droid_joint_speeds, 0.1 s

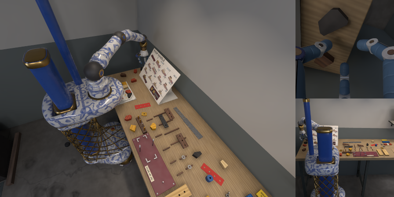R joints -47 73 -24 46 21 64 -46, 574 378 59, 5 -5 -100, 24 97 -4, 48, tips 0 -32 147, 28 16 147, -28 16 147. Torso joints 591. Base. Camera 48 -726 842, 32 60 -74, 90 -43 4

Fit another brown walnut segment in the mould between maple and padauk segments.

[0.43, 0.51, 0.03, -1.10, -0.22, 0.35, -0.61, 0.66, 0.000, 0.000, 0.000, 0.000, 0.000, 0.000, 0.000, 0.000, 0.000, 0.000, 0.000, 0.000, 0.00]
